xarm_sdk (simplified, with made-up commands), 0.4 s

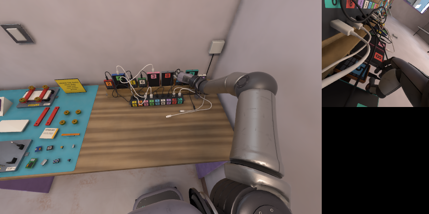R 689 -283 985, 94 -16 -31, 23 95 21, 8, tips 16 25 90, 15 55 91, 5 37 62, -8 34 55. Base. Head -15 53. Camera 123 -20 1484, 58 -15 -80, -26 -97 0
arm.set_servo_cartesian([689.1, -283.3, 984.9, 145.4, 67.9, 133.9])
arm.set_gripper_position(80)
arm.move_thumb(15.6, 25.5, 90.3)
arm.move_index(14.5, 54.6, 91.4)
arm.move_middle(5.3, 36.7, 62.3)
arm.move_ring(-8.2, 33.7, 55.5)
base.move(0.0, 0.0, 0.0)
head.move(-14.8, 53.3)

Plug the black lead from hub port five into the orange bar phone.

arm.set_servo_cartesian([640.9, -275.3, 1007.7, 146.7, 65.0, 135.4])
arm.set_gripper_position(118)
arm.move_thumb(14.2, 23.4, 91.2)
arm.move_index(13.4, 57.2, 91.6)
arm.move_middle(5.3, 36.7, 62.4)
arm.move_ring(-8.0, 33.6, 54.7)
base.move(0.0, -0.2, 0.0)
